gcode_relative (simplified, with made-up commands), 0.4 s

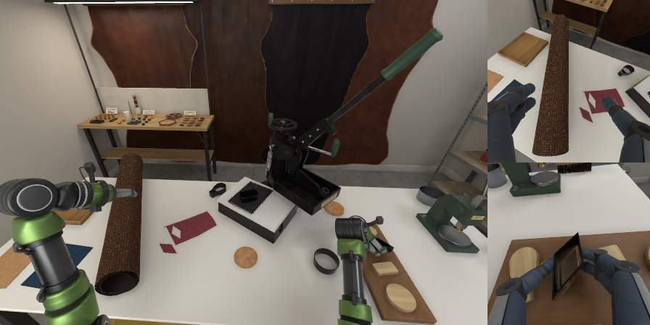R 604 -533 959, -7 -74 -67, -100 9 0, 34, tips 0 -25 144, 12 25 146, -12 26 146. L 624 364 1209, 70 19 -69, 26 -97 0, 100, tips 0 59 145, 12 -58 146, -12 -58 146. Base. Camera 125 -5 1626, 85 -5 -52, -6 -100 0

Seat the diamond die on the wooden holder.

T1 G91 G1 X0.1 Y0.4 Z3.9 A0.0 B0.0 C0.0 S19.0
T2 G91 G1 X0.0 Y0.0 Z0.0 A0.0 B0.0 C0.0 S100.2
